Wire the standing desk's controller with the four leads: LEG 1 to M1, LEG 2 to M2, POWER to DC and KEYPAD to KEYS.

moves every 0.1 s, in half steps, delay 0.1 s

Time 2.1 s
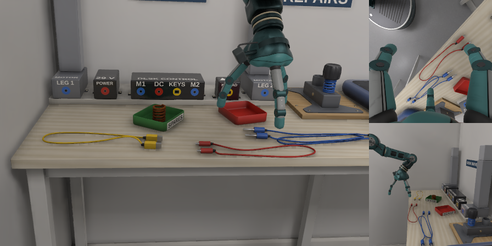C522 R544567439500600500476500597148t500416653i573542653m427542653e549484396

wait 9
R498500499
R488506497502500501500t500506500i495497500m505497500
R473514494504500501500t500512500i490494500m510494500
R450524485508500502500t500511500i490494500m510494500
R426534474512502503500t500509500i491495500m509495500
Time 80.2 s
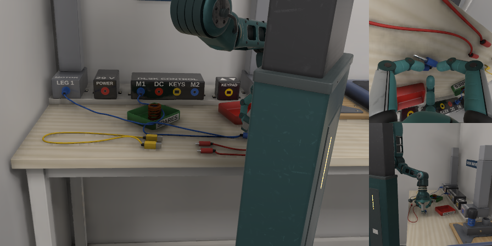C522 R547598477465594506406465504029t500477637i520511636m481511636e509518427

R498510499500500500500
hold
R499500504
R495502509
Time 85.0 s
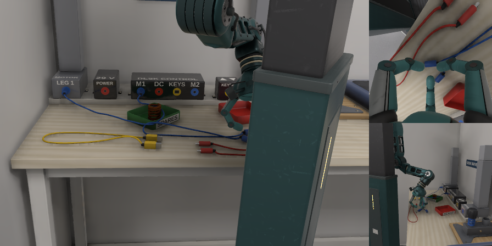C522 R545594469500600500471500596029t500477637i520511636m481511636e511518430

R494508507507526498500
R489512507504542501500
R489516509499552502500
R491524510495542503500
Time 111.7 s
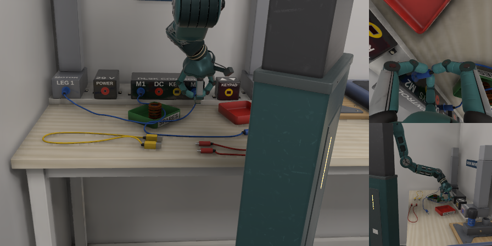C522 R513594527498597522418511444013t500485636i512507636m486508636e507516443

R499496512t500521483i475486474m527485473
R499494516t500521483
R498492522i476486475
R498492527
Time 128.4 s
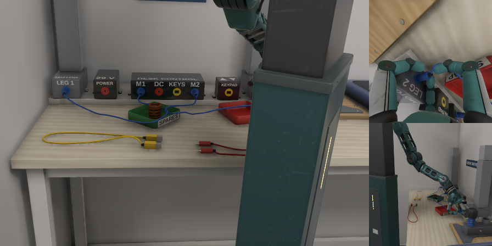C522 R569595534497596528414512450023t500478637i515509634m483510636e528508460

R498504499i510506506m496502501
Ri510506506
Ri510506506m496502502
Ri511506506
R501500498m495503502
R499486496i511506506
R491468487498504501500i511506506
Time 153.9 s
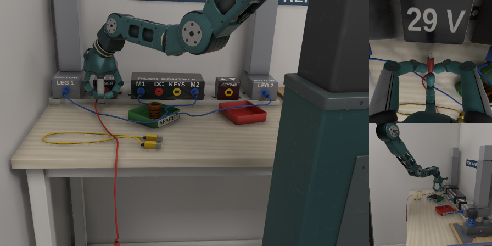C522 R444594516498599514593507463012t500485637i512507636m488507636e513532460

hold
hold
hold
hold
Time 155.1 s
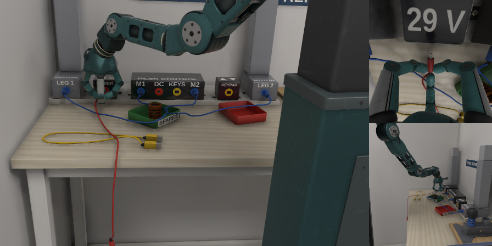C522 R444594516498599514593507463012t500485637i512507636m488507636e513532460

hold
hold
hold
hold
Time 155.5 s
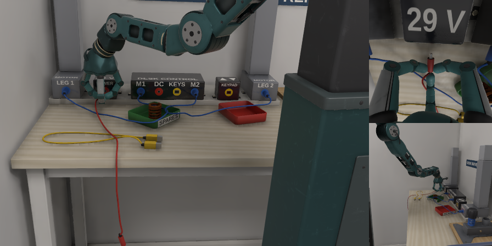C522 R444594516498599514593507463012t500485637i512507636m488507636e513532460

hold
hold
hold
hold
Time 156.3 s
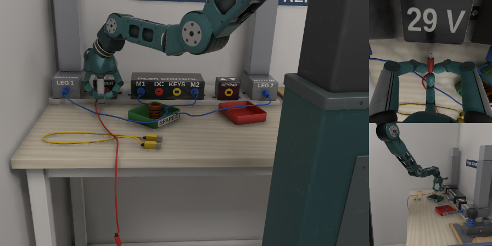C522 R444594516498599514593507463012t500485637i512507636m488507636e513532460

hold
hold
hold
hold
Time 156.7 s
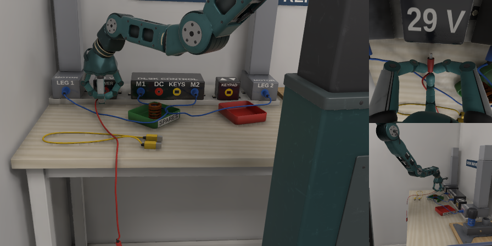C522 R444594516498599514593507463012t500485637i512507636m488507636e513532460

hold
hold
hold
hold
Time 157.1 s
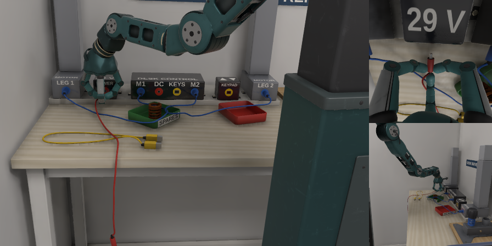C522 R444594516498599514593507463012t500485637i512507636m488507636e513532460

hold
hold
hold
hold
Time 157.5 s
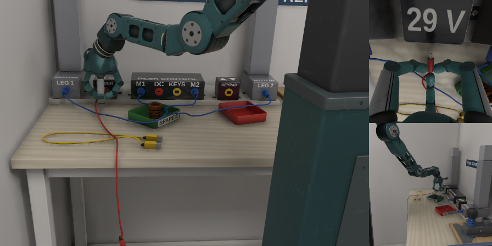C522 R444594516498599514593507463012t500485637i512507636m488507636e513532460

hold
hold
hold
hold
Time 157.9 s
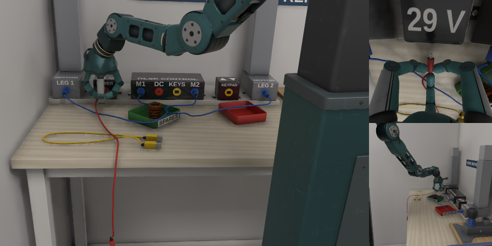C522 R444594516498599514593507463012t500485637i512507636m488507636e513532460

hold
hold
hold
R501496504510500501500
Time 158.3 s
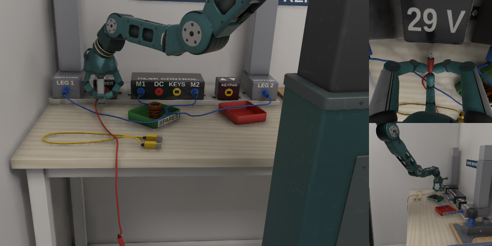C522 R444594516498599514593507463012t500485637i512507636m488507636e513532460

R500494508518502503500
R500498506514502502500
R499500502
hold
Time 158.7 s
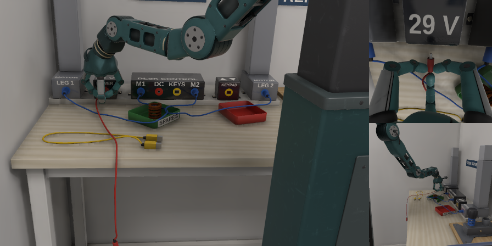C522 R444593518497597523592512463012t500485637i512507636m488507636e514535457

hold
hold
hold
hold
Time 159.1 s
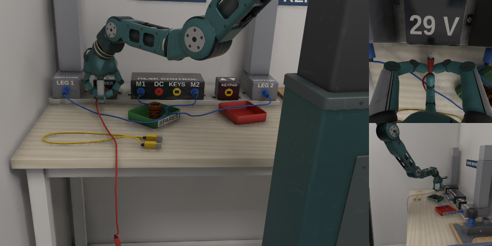C522 R444593518497597523592511463012t500485637i512507636m488507636e514535457

hold
hold
hold
hold
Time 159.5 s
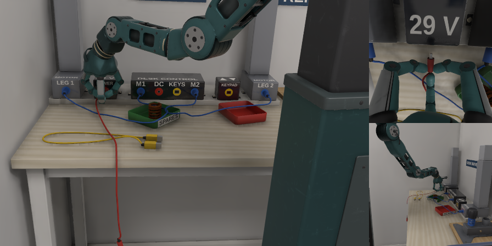C522 R444593518497597523592511463012t500485637i512507636m488507636e514535457

hold
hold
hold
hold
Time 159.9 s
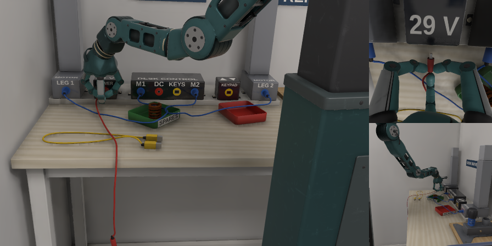C522 R444593518497597523592511463012t500485637i512507636m488507636e514535457

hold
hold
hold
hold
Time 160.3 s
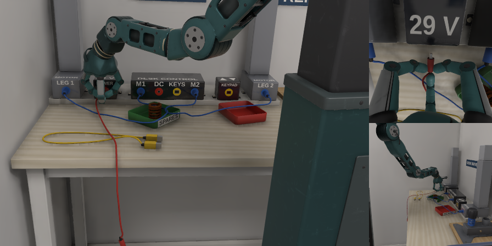C522 R444593518497597523592511463012t500485637i512507636m488507636e514535457

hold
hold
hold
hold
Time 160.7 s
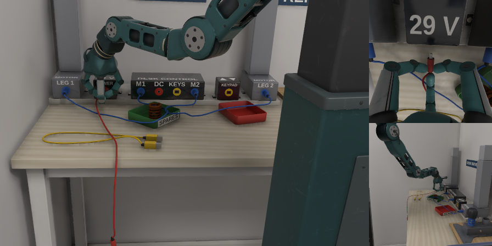C522 R444593518497597523592511463012t500485637i512507636m488507636e514535457

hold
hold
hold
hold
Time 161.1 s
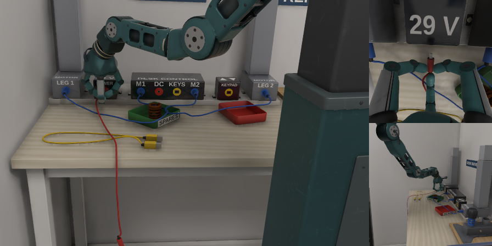C522 R444593518497597523592511463012t500485637i512507636m488507636e514535457

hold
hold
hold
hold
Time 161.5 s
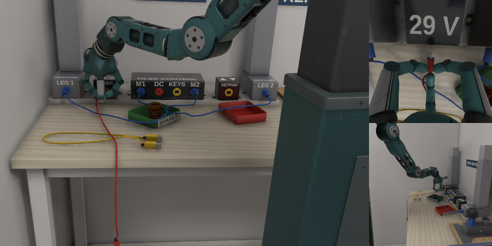C522 R444593518497597523592511463012t500485637i512507636m488507636e514535457

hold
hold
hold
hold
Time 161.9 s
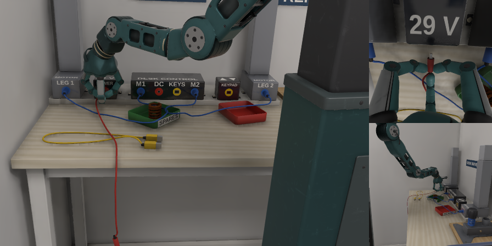C522 R444593518497597523592511463012t500485637i512507636m488507636e514535457

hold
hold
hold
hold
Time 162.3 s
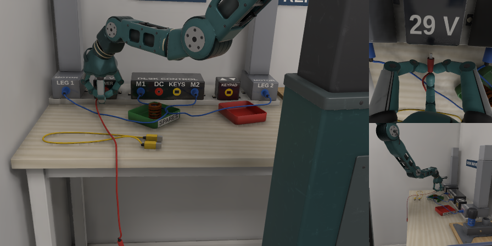C522 R444593518497597523592511463012t500485637i512507636m488507636e514535457

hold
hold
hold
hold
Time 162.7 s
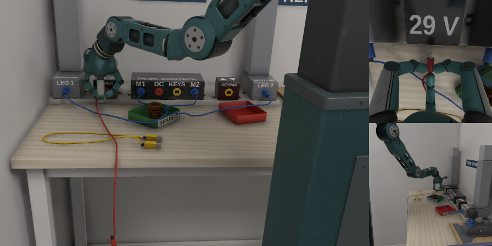C522 R444593518497597523592511463012t500485637i512507636m488507636e514535457

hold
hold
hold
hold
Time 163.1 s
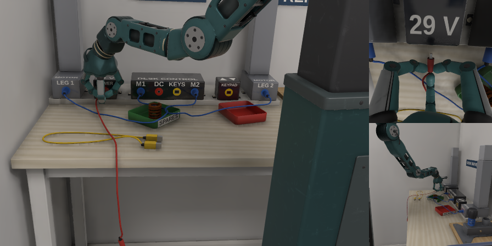C522 R444593518497597523592511463012t500485637i512507636m488507636e514535457

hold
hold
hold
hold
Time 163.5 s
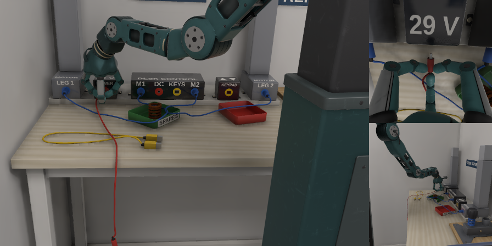C522 R444593518497597523592511463012t500485637i512507636m488507636e514535457

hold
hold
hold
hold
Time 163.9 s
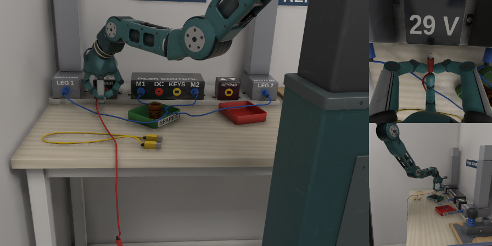C522 R444593518497597523592511463012t500485637i512507636m488507636e514535457

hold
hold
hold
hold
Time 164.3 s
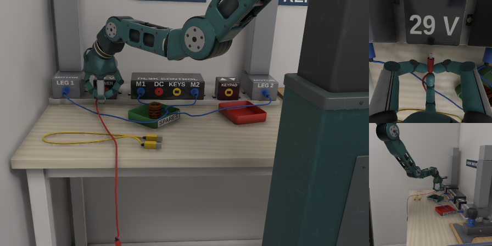C522 R444593518497597523592511463012t500485637i512507636m488507636e514535457

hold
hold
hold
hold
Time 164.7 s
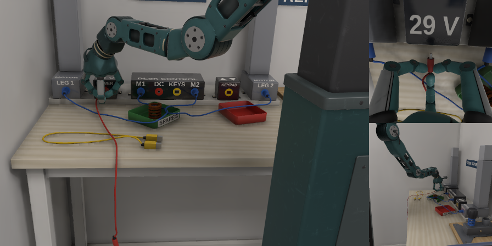C522 R444593518497597523592511463012t500485637i512507636m488507636e514535457

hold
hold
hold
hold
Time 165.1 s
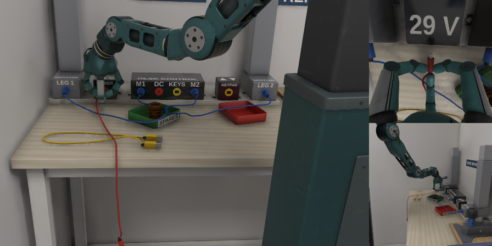C522 R444593518497597523592511463012t500485637i512507636m488507636e514535457

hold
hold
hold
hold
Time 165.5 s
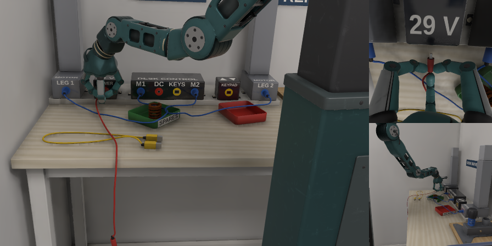C522 R444593518497597523592511463012t500485637i512507636m488507636e514535457

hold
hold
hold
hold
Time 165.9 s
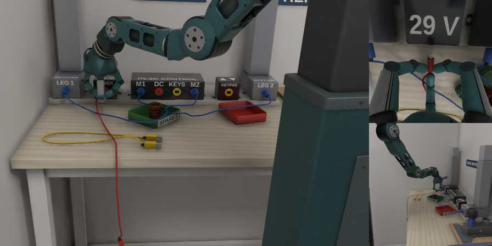C522 R444593518497597523592511463012t500485637i512507636m488507636e514535457

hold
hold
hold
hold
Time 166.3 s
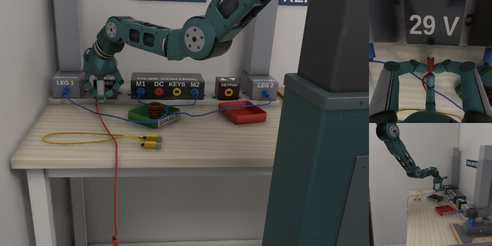C522 R444593518497597523592511463012t500485637i512507636m488507636e514535457

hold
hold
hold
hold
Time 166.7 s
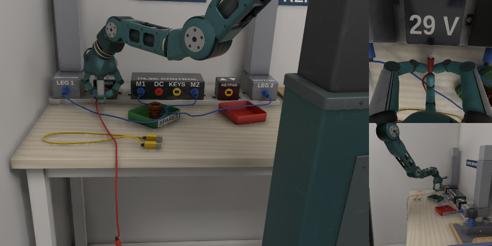C522 R444593518497597523592511463012t500485637i512507636m488507636e514535457

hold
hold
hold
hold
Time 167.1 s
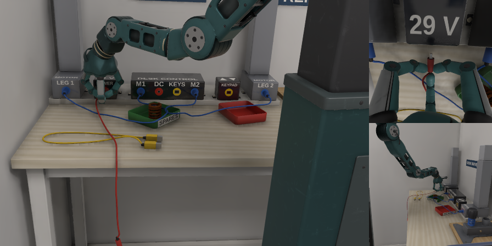C522 R444593518497597523592511463012t500485637i512507636m488507636e514535457

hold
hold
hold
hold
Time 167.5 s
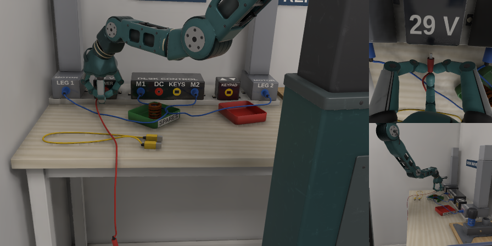C522 R444593518497597523592511463012t500485637i512507636m488507636e514535457

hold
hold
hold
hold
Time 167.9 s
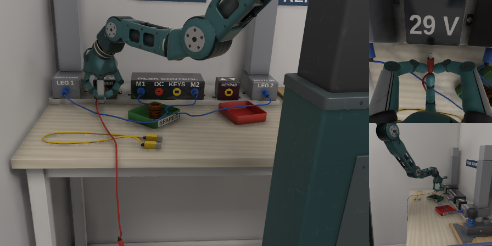C522 R444593518497597523592511463012t500485637i512507636m488507636e514535457

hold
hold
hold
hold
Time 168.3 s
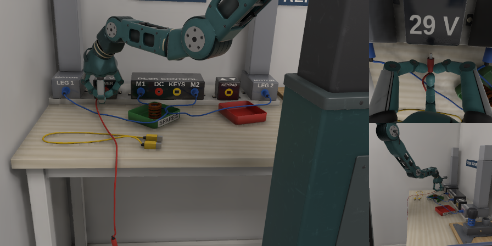C522 R444593518497597523592511463012t500485637i512507636m488507636e514535457

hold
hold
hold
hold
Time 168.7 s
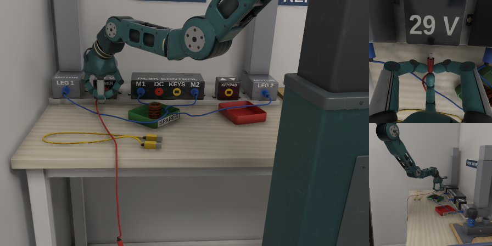C522 R444593518497597523592511463012t500485637i512507636m488507636e514535457

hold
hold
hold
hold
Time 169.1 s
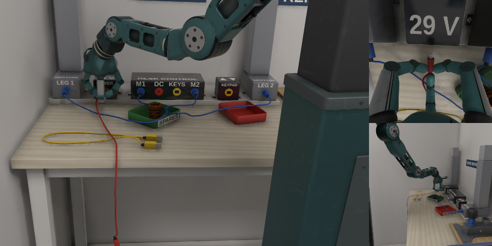C522 R444593518497597523592511463012t500485637i512507636m488507636e514535457

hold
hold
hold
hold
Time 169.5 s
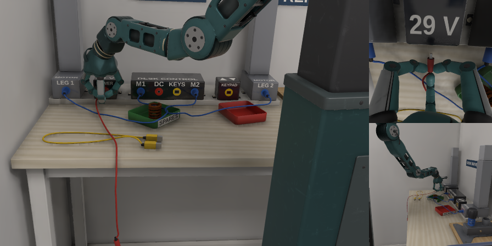C522 R444593518497597523592511463012t500485637i512507636m488507636e514535457

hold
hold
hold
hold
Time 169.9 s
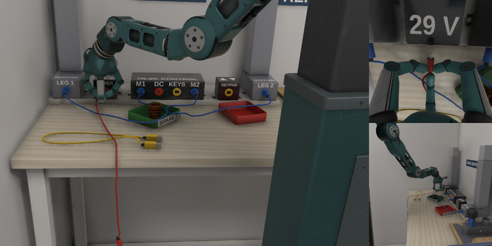C522 R444593518497597523592511463012t500485637i512507636m488507636e514535457

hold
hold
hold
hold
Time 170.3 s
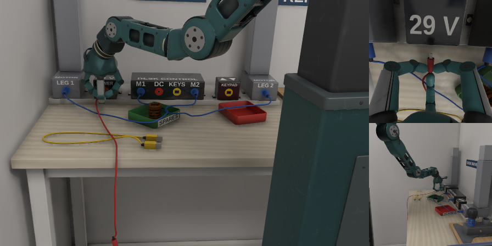C522 R444593518497597523592511463012t500485637i512507636m488507636e514535457

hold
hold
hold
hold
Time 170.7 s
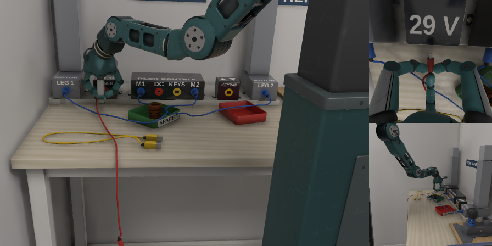C522 R444593518497597523592511463012t500485637i512507636m488507636e514535457

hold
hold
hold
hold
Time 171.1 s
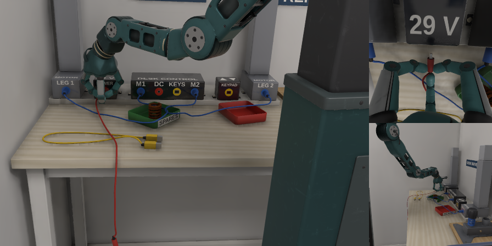C522 R444593518497597523592511463012t500485637i512507636m488507636e514535457

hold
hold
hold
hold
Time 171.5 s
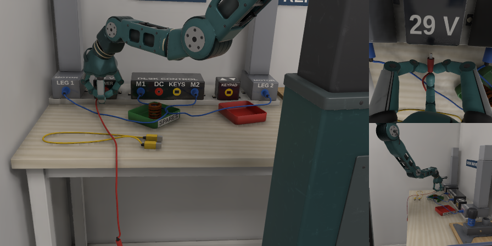C522 R444593518497597523592511463012t500485637i512507636m488507636e514535457

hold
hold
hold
R500504506494500498500
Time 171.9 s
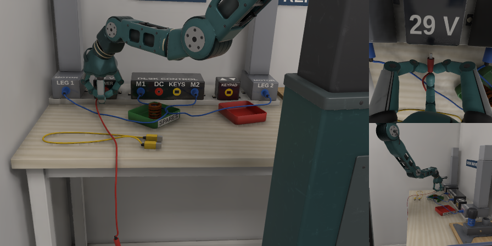C522 R444593518497597523592511463012t500485637i512507636m488507636e514535457

R500508515490500499500
R501508519
R501506517498500499500
R500500515
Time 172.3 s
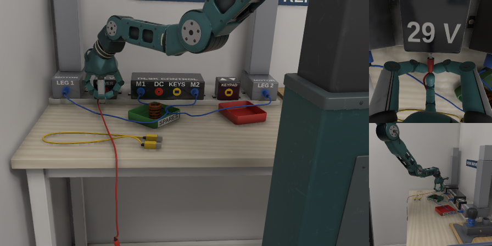C522 R444595520498598519592509462012t500485637i512507636m488507636e512531461

R499498510
hold
R499500504t500504497i494497496m505497496
Rt500505497i493496496m506497496
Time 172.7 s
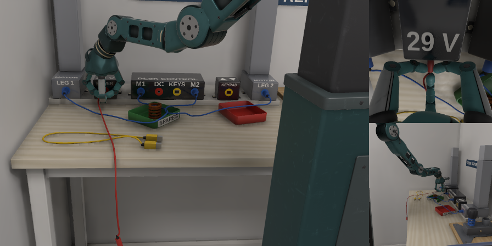C522 R444595522498598519592509462012t500485636i512507636m488507636e511530462

Rm507496496
Ri493496496
R501498504t500506496i492495495m508496495
R500498508t500511492i485492489m514492489
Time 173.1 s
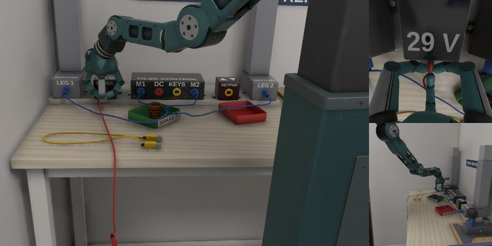C522 R444595522498598519592509462012t500485636i512507636m488507636e511530462

R499496512t500517487i479488481m521488481
R498492514t500517487i479488480m521488480
R497490518i479488480
R498492522504500501500m520488482
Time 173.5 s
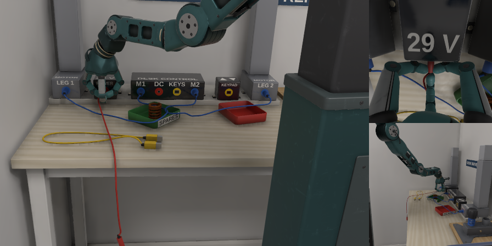C522 R444594522499598518592508462009t500487635i511507636m490506634e511528463

R497492524
R498492522
R497490524
R496490528
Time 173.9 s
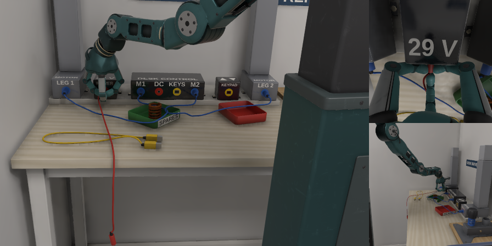C522 R444594523499598519592508463009t500487635i511507636m490506634e510527464

R495490532
R494490536
R495490538
R498506506500500500500 B500500500
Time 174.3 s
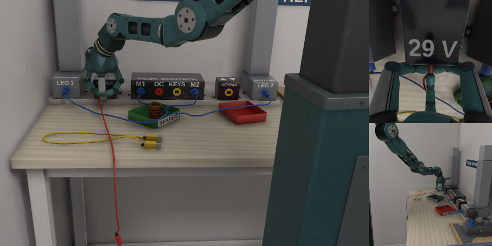C522 R444594523499598518592508462009t500487635i511507636m489506634e509526465

hold
hold
hold
R499502510
